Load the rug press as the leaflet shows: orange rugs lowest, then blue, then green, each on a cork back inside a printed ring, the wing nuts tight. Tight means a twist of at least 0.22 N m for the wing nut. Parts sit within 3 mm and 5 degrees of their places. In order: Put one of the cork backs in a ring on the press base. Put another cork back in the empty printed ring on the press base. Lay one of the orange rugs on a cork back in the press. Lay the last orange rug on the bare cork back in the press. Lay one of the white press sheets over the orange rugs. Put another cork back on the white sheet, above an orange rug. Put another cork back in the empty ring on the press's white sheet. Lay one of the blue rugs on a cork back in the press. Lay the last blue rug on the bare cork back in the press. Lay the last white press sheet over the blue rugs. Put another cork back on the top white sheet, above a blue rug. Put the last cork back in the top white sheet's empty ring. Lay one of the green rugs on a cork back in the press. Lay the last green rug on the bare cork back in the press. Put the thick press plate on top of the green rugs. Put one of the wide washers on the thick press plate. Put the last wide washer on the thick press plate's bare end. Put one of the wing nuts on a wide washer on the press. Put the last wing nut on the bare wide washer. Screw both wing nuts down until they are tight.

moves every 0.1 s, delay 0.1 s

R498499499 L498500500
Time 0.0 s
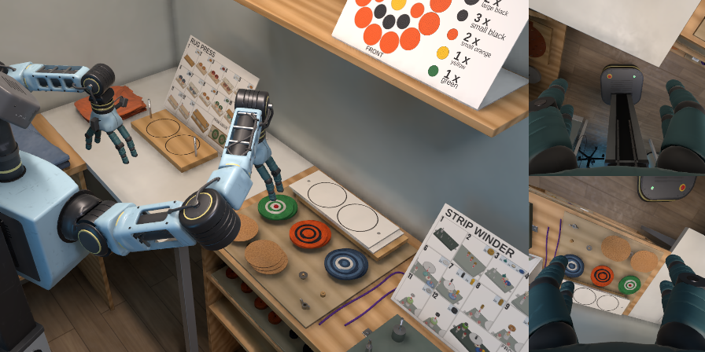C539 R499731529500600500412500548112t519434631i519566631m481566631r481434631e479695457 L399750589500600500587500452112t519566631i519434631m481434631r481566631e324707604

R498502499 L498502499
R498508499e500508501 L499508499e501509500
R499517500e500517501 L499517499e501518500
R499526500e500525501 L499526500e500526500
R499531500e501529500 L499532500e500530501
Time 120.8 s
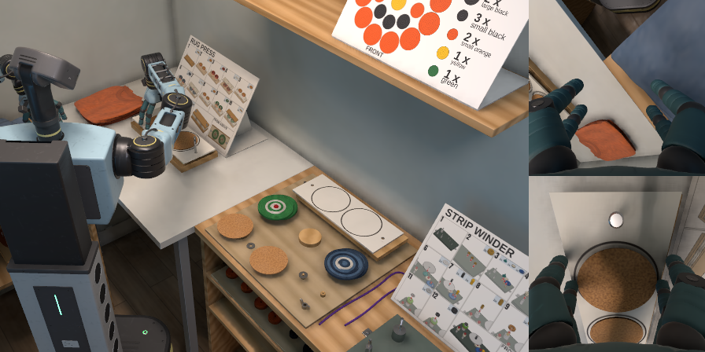C539 R411802708500600500578500563112t519434631i519566631m481561633r481439633e439749636 L329778662531595503405531503078t519547631i519453631m481453631r481547631e254735611

Rm500502499r500498499
R501497498m500503499r500497499
R501487498m500504499r500496499
R501474498t500504500i500496500m500499499r500501499
R501458497500498500500t500501500i500498500m500500499r500500499
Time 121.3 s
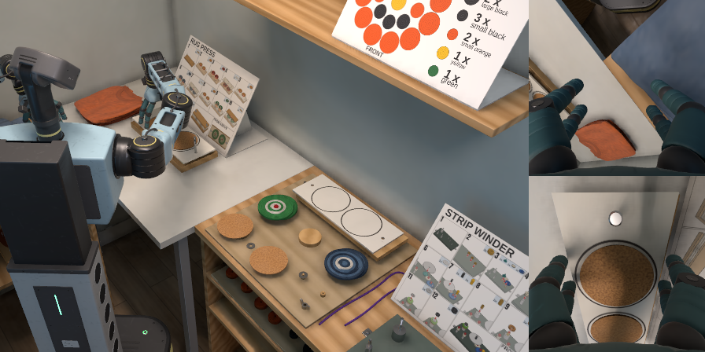C539 R411798708500600500578500563112t519435631i519565631m481564632r481436632e439748636 L329778662531595503405531503078t519547631i519453631m481453631r481547631e254735611

R502449496500494500500t500503500i500497500m500498499r500502499
R502457495500483500500t500501500r500501500e499478500
R503472495500471500500t500501500i500500499m500501500r500499500e500483501
R503487495500463500500i500499500m500499500r500501500
R504494495500460500500i500501500m500499500r500499500
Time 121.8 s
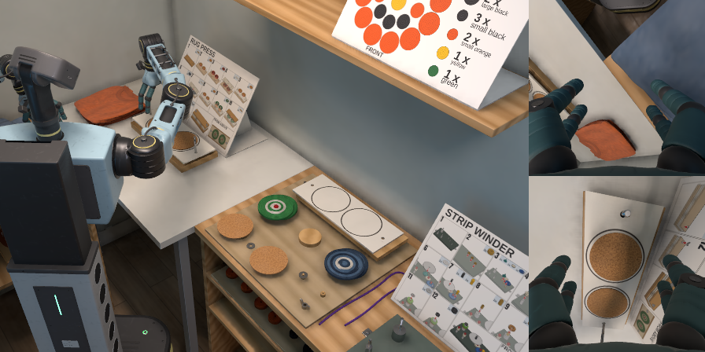C539 R412783707500600500557500582109t519437631i519563631m481563631r481437631e440740636 L329778662531595503405531503078t519547631i519453631m481453631r481547631e254735611

R504498494500460500500i500499500m500498500r500502500
R504500494500460500500
R503503495499460500500i500498500
R504507495499462500500t500501500i500500499m500501500r500500499
R503519495500468500500i500501500r500499500
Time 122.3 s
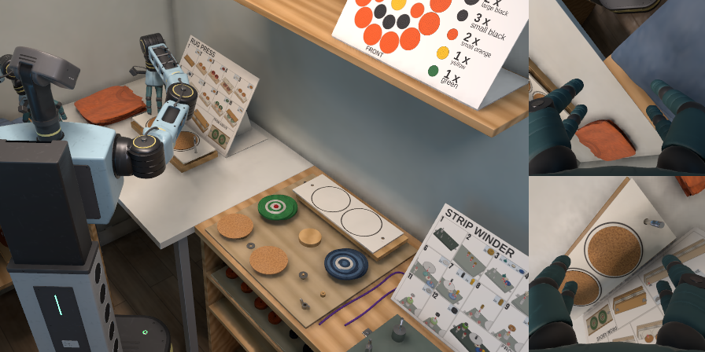C539 R413784705500600500500500600108t519438631i519561631m481561631r481439631e443741636 L329778662531595503405531503078t519547631i519453631m481453631r481547631e254735611

R503531495500477500500i500501500
R503537496500487500500
R502533498500494500500
R501522498
hold
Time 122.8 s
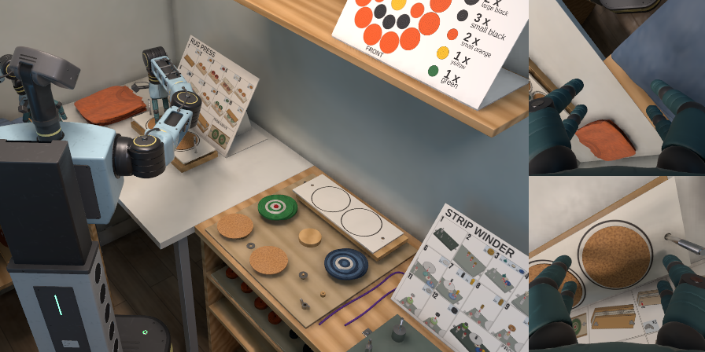C539 R414797705500600500478500598108t519438631i519562631m481562631r481438631e446748635 L330778662531595503405531503078t519547631i519453631m481453631r481547631e254735611

hold
hold
hold
R500500499500504500500
R500501499500509500500e498498500
R501502499500514500500
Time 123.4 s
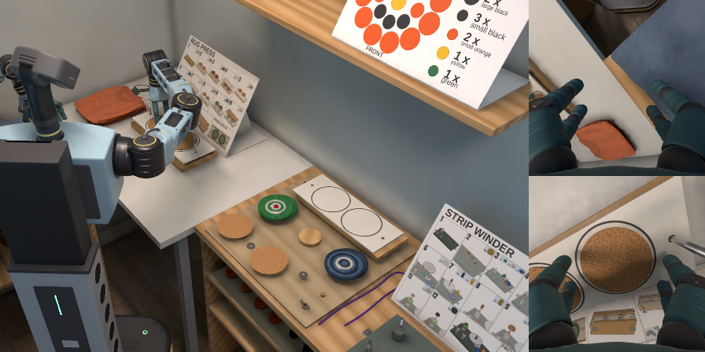C539 R414798705500600500480500598108t519438631i519562631m481562631r481438631e446748635 L330778662531595503405531503078t519547631i519453631m481453631r481547631e254735611

R501503498500518500500
R501503498500520500500
R501504498500521500500
R501504498500520501500
R501504498500517501500
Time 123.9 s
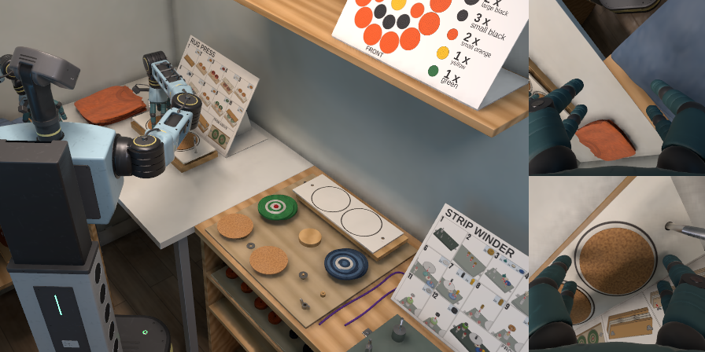C539 R414799704500600500508500600108t519438631i519562631m481562631r481438631e446749635 L330778662531595503405531503078t519547631i519453631m481453631r481547631e254735611

R500508498500511500500
R500511499
R500509499
R500505498
R500501495
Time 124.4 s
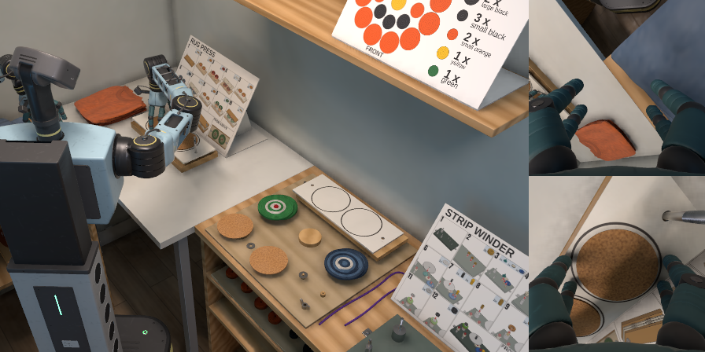C539 R414803704500600499521501598108t519438631i519562631m481562631r481438631e446751635 L329778662531595503405531503078t519547631i519453631m481453631r481547631e254735611

R500500492
R500499493
Rt500495500i500504500m500504500r500496500
R500497500
R501496502
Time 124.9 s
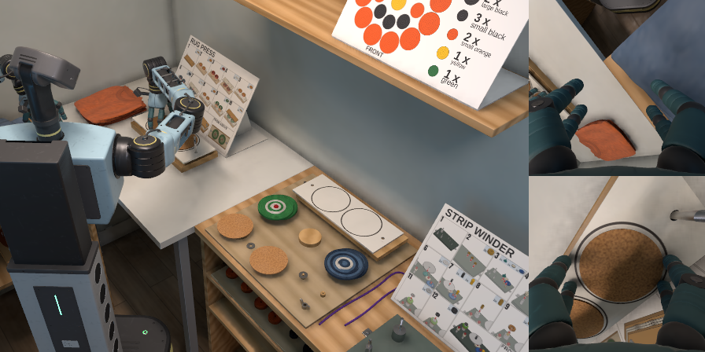C539 R414803703500600500521500598112t519436632i519564631m481564631r481436631e448751634 L330778662531595503405531503078t519547631i519453631m481453631r481547631e254735611

R501496502
hold
hold
hold
R500486499
R502471498
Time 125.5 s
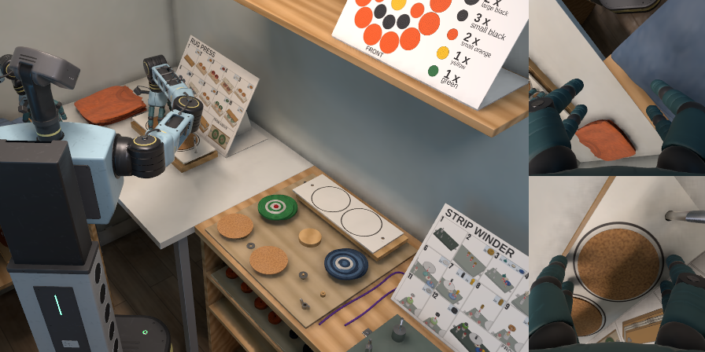C539 R414802704500600500520500598112t519433631i519566631m481566631r481434631e447750634 L330778662531595503405531503078t519547631i519453631m481453631r481547631e254735611

R508453490e513478497
R518445478
R533456461500496500500
R546474447500492500500
R554490438499490500500
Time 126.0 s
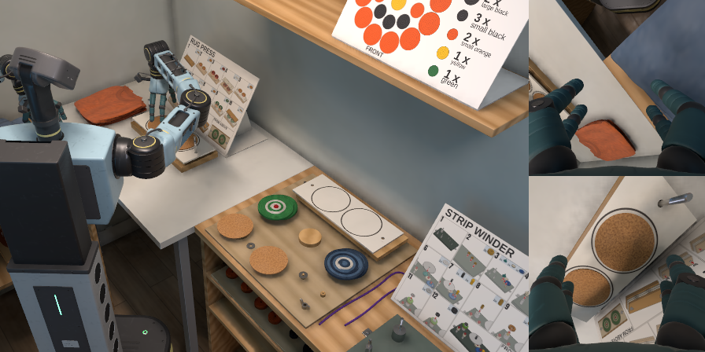C539 R421784695500600501518499598112t519433631i519566631m481566631r481434631e463744628 L329778662532595503405531503078t519547631i519453631m481453631r481547631e254735611

R557497434498490500500
R557500433498490500500
R556500433498491500500
R556500433498491500500
R556500433498491500500
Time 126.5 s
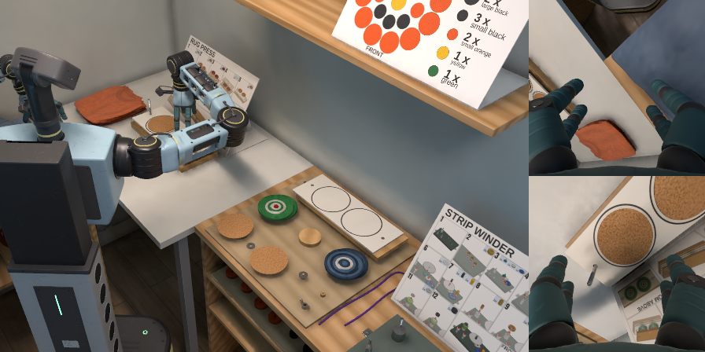C539 R445782668500600502504498600112t519433631i519566631m481566631r481434631e488746602 L330778662531595503405531503078t519547631i519453631m481453631r481547631e254735611

R556500433498491500500
R556500433498491500500
R556500434498491500500
R556500434498491500500e500482416
R555500434498491500500e491486418
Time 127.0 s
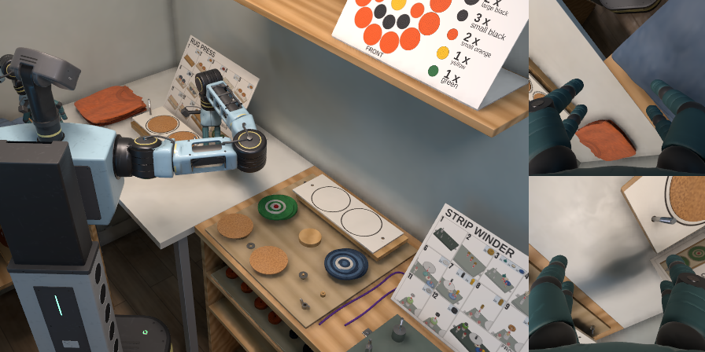C539 R469783640500600502490498599112t519433631i519566631m481566631r481434631e496739564 L330777662531595503405531503078t519547631i519453631m481453631r481547631e254735612

R555500433498491500500e483490422
R555500433499491500500
R556500433499491500500
R556500434499491500500
R556500434499491499500
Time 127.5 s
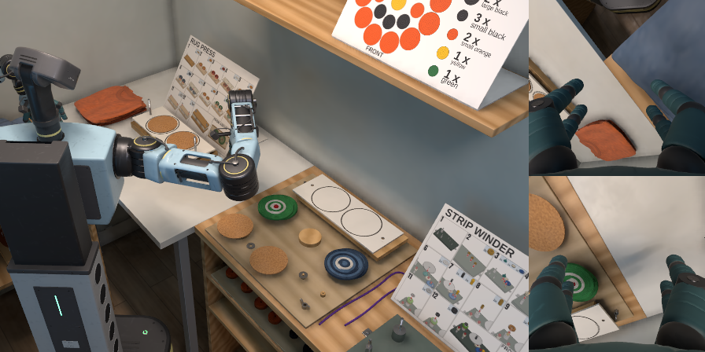C539 R493783612499600501476499597112t519433631i519566631m481566631r481434631e486736533 L330777662531595503405531503078t519547631i519453631m481453631r481547631e254735612

R555499434499491499500e471502461
R555499433499491499500e475504470
R555500433499491499500
R556500433499491499500
R556500433499491499500
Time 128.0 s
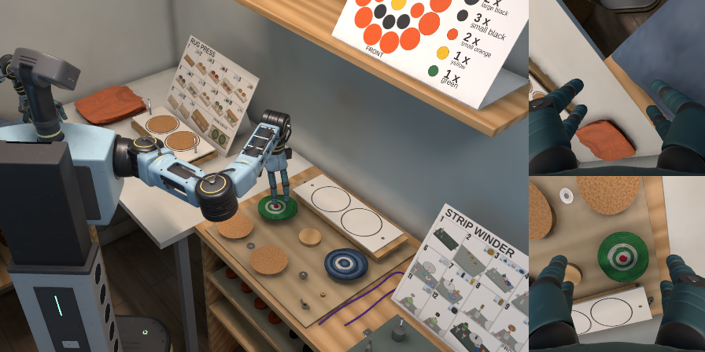C539 R517783584499600501463498593112t519433631i519566631m481566631r481434631e475737519 L330777662531595503405531503078t519547631i519453631m481453631r481547631e254735612

R556500433499491499500
R556500433499491499500
R556500433499490499500
R556500433498490498500
R554503434498490498500
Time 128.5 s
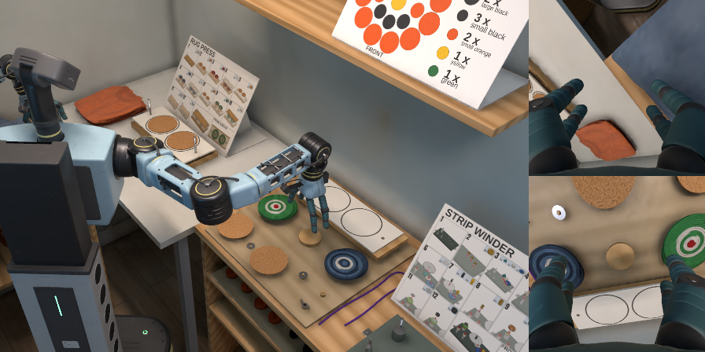C539 R542783555498600501450498587112t519433631i519566631m481566631r481434631e476736521 L330777662531595503405531503078t519547631i519453631m481453631r481547631e254735612

R548516441499492498500
R540531450499494498500
R526539467
R513537483498498498500
R504524493
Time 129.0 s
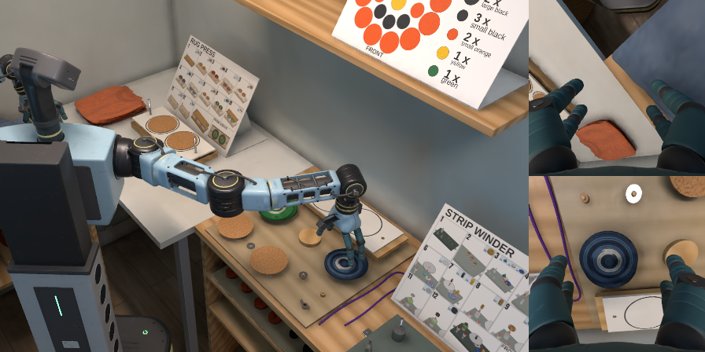C539 R559792535498600502442497582112t519433631i519566631m481566631r481434631e484739529 L330777662531595503405531503078t519547631i519453631m481453631r481547631e254735612

R500511498
hold
hold
R500500499
hold
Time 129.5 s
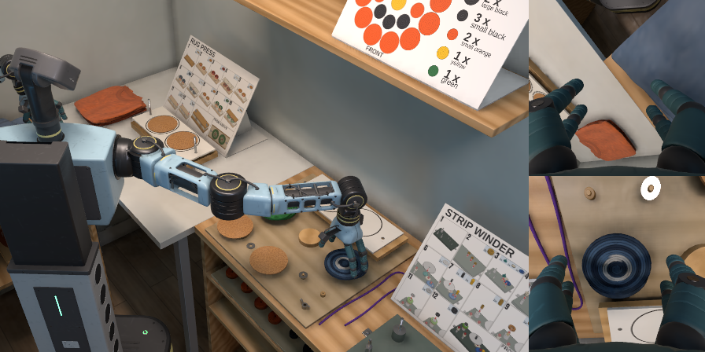C539 R560798534499600500442500581112t519433631i519566631m481566631r481434631e484742529 L330777662531595503405531503078t519547631i519453631m481453631r481547631e254735612

hold
R500503500500497500500
R501507501500494500500
R502512502500492499500
R502516502500492499500
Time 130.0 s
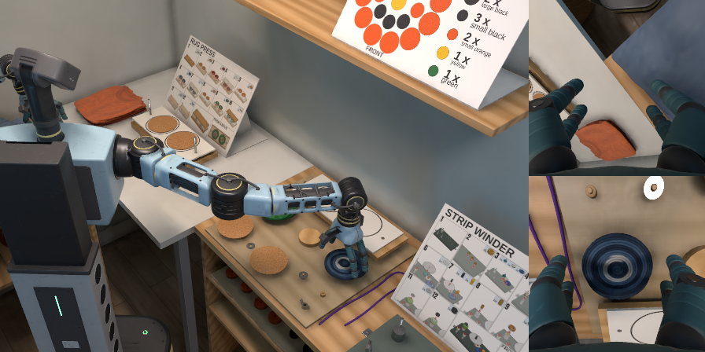C539 R560800534499600500438500579112t519433631i519566631m481566631r481434631e485743530 L330777662531595503405531503078t519547631i519453631m481453631r481547631e254735612

R501518500
R500518500
R500512499
hold
hold
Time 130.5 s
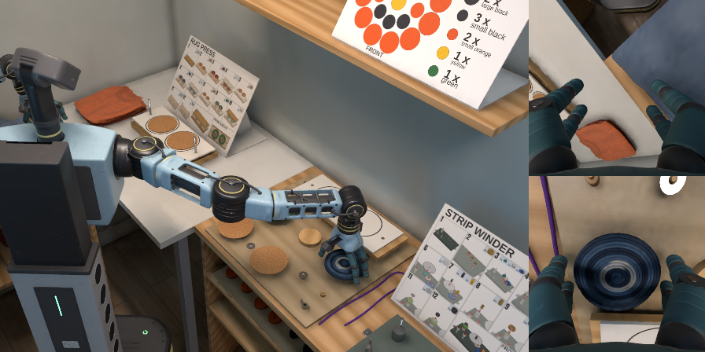C539 R561807534500600500434500575112t519433631i519566631m481566631r481434631e485746531 L330777662531595503405531503078t519547631i519453631m481453631r481547631e254735612

Rt500505500i500495500m500495500r500505500
hold
Ri500495500
Rt500503500i500496500m500496500r500504500
Rt500504500i500496500m500501500r500499500
Ri500496500r500499500
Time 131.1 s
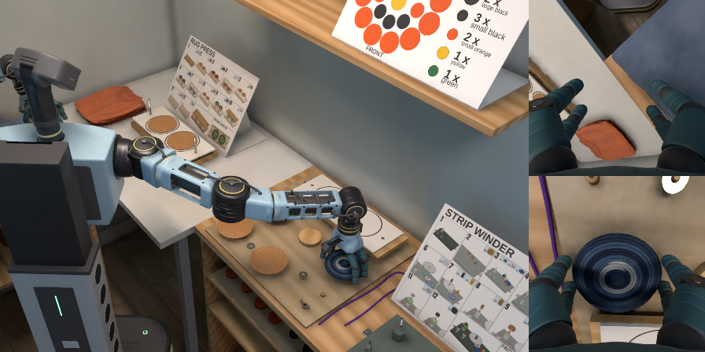C539 R561807534500600500434500575103t519440632i519559631m481562631r481438631e485746531 L330777662531595503405531503078t519547631i519453631m481453631r481547631e254735612

Rt500503499i500497500
Rt500501500i500497501m500495501r500504501
Rt500504501i500491502m500489502r500510502
Rt500505502i500489503m500487503r500513503
Rt500506502i500490502m500490502r500511502
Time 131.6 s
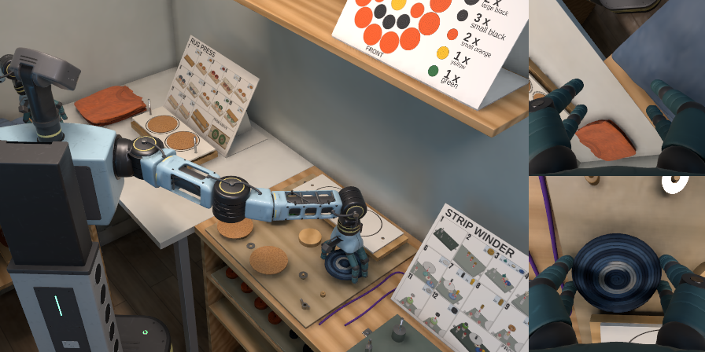C539 R561807534500600500434500575099t519442632i519557632m481560632r481439631e485746531 L330777662531595503405531503078t519547631i519453631m481453631r481547631e254735612

R498499499
R498498499
R498491499
R499482499
R499476500
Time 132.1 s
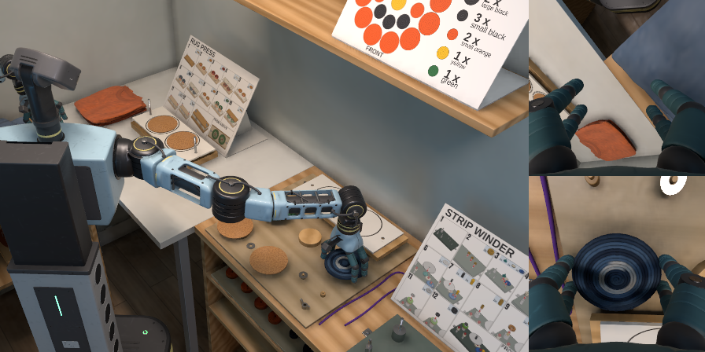C539 R561805534500600500434500575098t519443632i519557632m481560632r481439631e485746531 L330777662531595503405531503078t519547631i519453631m481453631r481547631e254735612

R500476500
R499483500
hold
hold
hold
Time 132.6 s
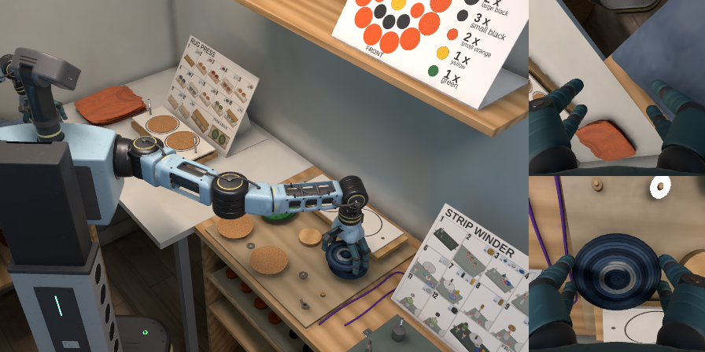C539 R561798535500600500434500575098t519443632i519557632m481560632r481439631e485742531 L330777662531595503405531503078t519547631i519453631m481453631r481547631e254735612

hold
hold
R498499499
R498499499
hold
R498499500
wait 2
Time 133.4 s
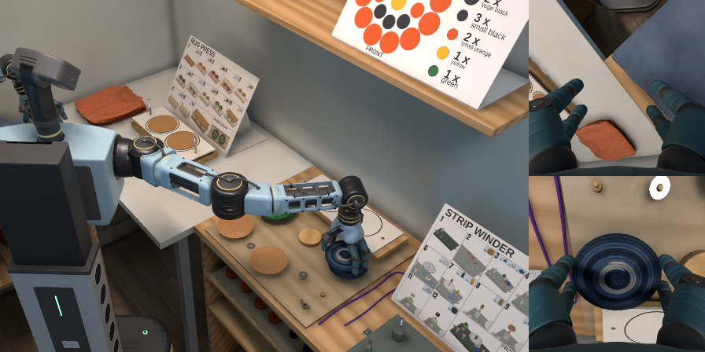C539 R561798535500600500434500575098t519443632i519557632m481560632r481439631e484742530 L330777662531595503405531503078t519547631i519453631m481453631r481547631e254735612

hold
R499486499
R497473502
R489460510
R480457521500498500500
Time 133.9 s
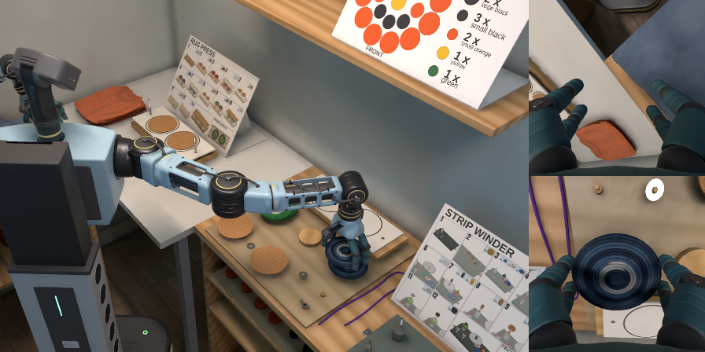C539 R560791536500600500434500575098t519443632i519557632m481560632r481439631e483739529 L330777662531595503405531503078t519547631i519453631m481453631r481547631e254735612

R472466530500493500500
R466480537500487500500
R461492542500485501500
R457498547501485501500
R455499550501486501500
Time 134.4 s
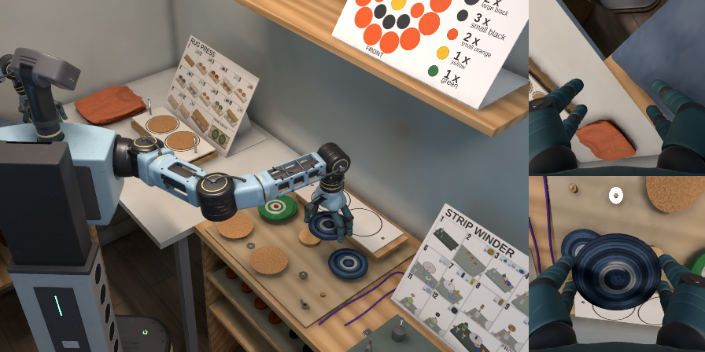C539 R546782552501600499423502564098t519443632i519557632m481560632r481439631e476736521 L330777662531595503405531503078t519547631i519453631m481453631r481547631e254735612

R453499551501486501500
R453499551501486502500
R453500551501486502500
R453500551501487502500i500492501r500511503
R453500551501487501500
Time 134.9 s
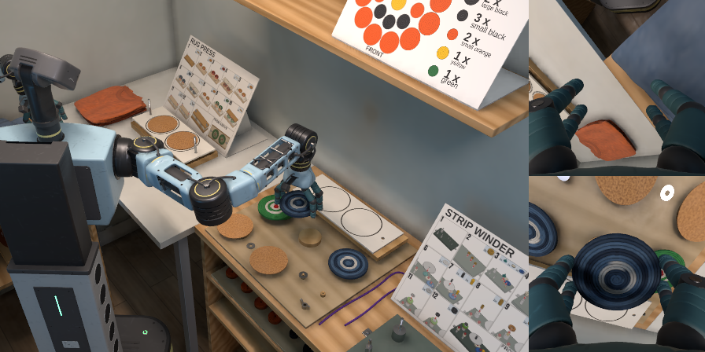C539 R526782574501600499412501547098t519443632i519557632m481560631r481439631e474737519 L330777662531595503405531503078t519547631i519453631m481453631r481547631e254735612

R453500551501486501500
R453500551501486501500
R454500551501486502500e518503519
R454500551501486502500e521504524
R453499551501486501500
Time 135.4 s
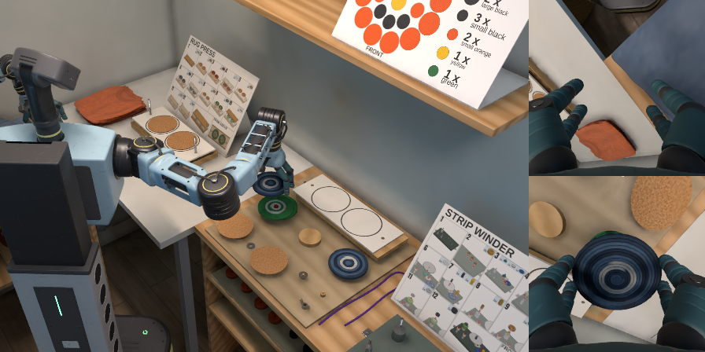C539 R507782596501600499404501528098t519443632i519557632m481561631r481439632e480737525 L330777662531595503405531503078t519547631i519453631m481453631r481547631e254735612

R453499551501486501500
R453499551501487501500
R453500551501487501500
R453500550501486501500
R453500550501486501500
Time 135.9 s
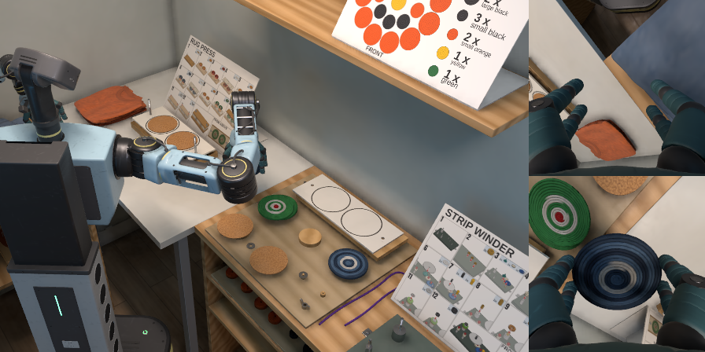C539 R488782618501600499400501509098t519443632i519557632m481561631r481439632e491737543 L330778662531595503405531503078t519547631i519453631m481453631r481547631e254735612

R453499551501486501500
R453500551501486501500
R453500551501486501500
R453500551501486501500
R453499551501487500500
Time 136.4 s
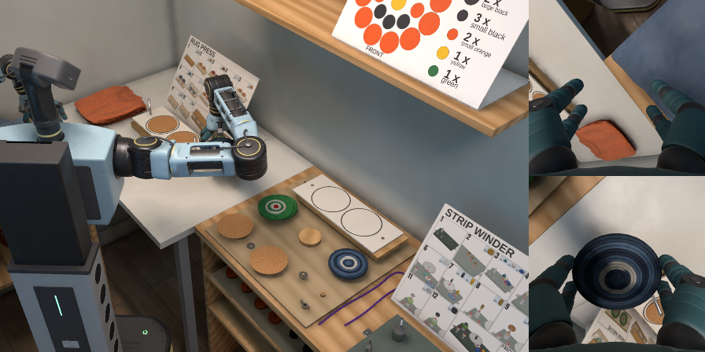C539 R468783641500600499401500488098t519443632i519557632m481561631r481439632e496741571 L330777662531595503405531503078t519547631i519453631m481453631r481547631e254735612

R453499550501487500500e489510570
R453499550501487500500e483507568
R453500550501486500500
R453499551501486500500
R453499551502486500500
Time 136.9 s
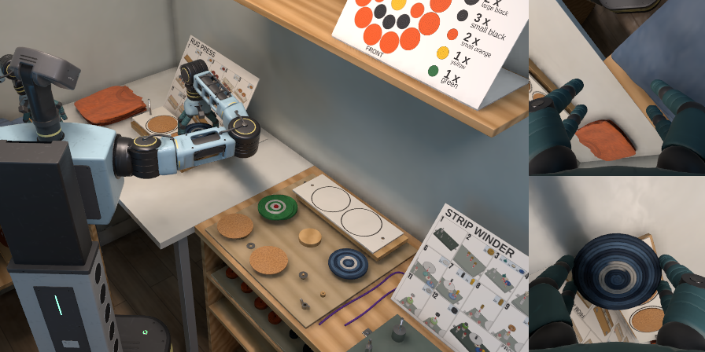C539 R451783660500600498404500470098t519443632i519557632m481561631r481439632e491744595 L330778662531595503405531503078t519547631i519453631m481453631r481547631e254735612

R453499550502486501500
R453499550502486501500
R453499550501487500500
R453500550501486500500
R456501547502485500500
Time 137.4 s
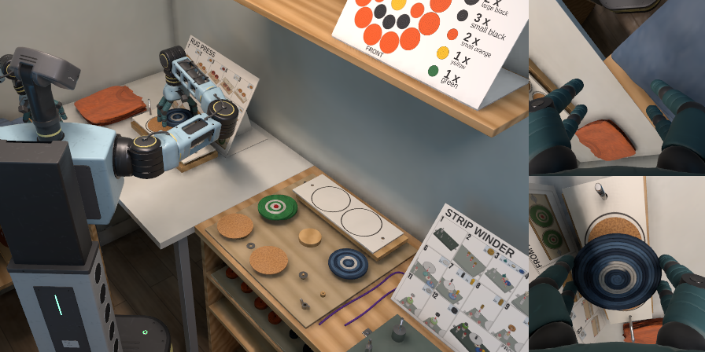C539 R429783685500600498413499450098t519443632i519557632m481561631r481439632e470745623 L330778662531595503405531503078t519547631i519453631m481453631r481547631e254735611

R460504543502484500500
R465516537502488500500
R470529532502493500500e455502520
R479536522
R489535511
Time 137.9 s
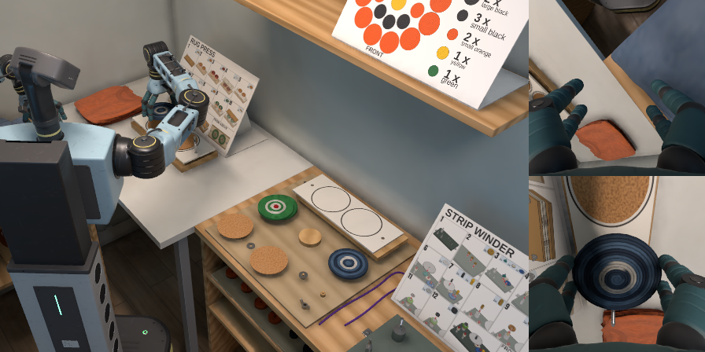C539 R414791701500600498422498437098t519443632i519557632m481561631r481439632e449745634 L329778662531595503405531503078t519547631i519453631m481453631r481547631e254735611

R497524503
hold
hold
R500500499
hold
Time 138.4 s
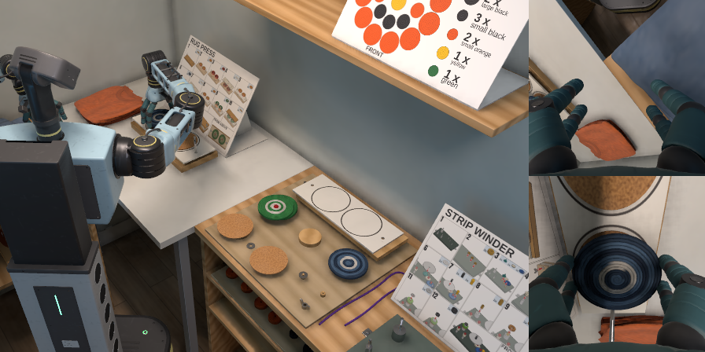C539 R414797702500600499422499437098t519443632i519557632m481561631r481439632e449747634 L329778662531595503405531503078t519547631i519453631m481453631r481547631e254735611

Rm500489503
hold
R501499498
R502499498
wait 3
R503505501
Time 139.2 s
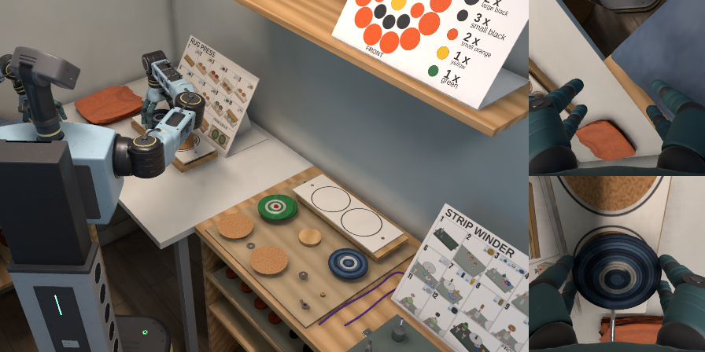C539 R414797702500600499422499437098t519443632i519557632m481560632r481439632e449747634 L330778662531595503405531503078t519547631i519453631m481453631r481547631e254735611

R504511503501500499500
R504515502
R503515501t499503501i500494501m500492502r500508502
R502510500t500501501i500498501m500497501r500503501
R501505499t500499500i500501500m500501500r500499500
